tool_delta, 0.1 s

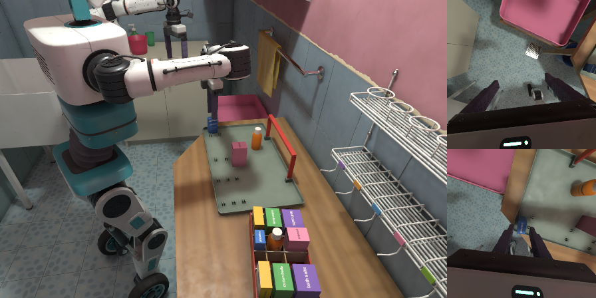R -37 583 1010, 0 100 0, 34 0 -94, 44. L -220 461 1313, 0 100 0, 65 0 -76, 128. Base. Camera 687, 1 61 79, 100 -2 0

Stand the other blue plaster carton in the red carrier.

R500500516500500500500 L500500500 B500500500
